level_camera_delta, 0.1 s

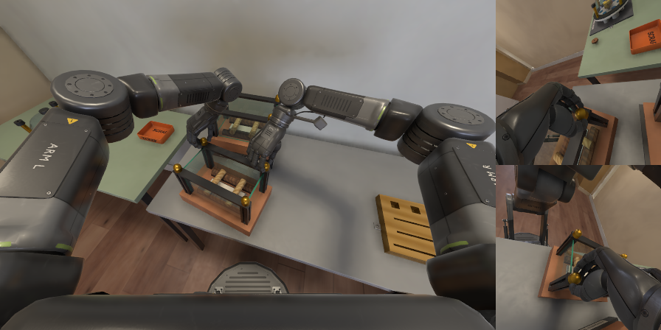R 59 439 347, 0 100 0, -72 0 -69, 22, tips 15 28 125, 21 66 125, 4 64 125, -13 64 122, -28 67 109. L -165 439 465, 0 100 0, 95 0 31, 22, tips 15 -27 124, 21 -64 126, 4 -63 126, -13 -63 121, -28 -66 109. Base. Head 0 51. Camera 655, 0 79 62, 100 0 0

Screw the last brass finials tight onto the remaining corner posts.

R500500500500500500498t500499500i500501500m500495500r500494500l501495500 L500500500500500500498t500501500i500501500m500505500r500505501l500504500 B500500500 E500500
